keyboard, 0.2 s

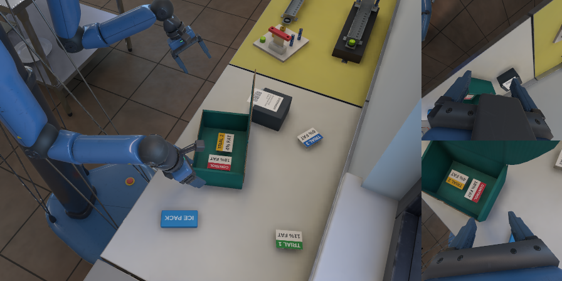R -50 937 566, 41 88 24, 47 2 -88, 71. L -52 899 1012, 48 87 -16, 84 -40 37, 89. Base. Camera 1900, 0 81 59, 100 0 0

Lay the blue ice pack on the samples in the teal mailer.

R> a22 f14 s37 e11
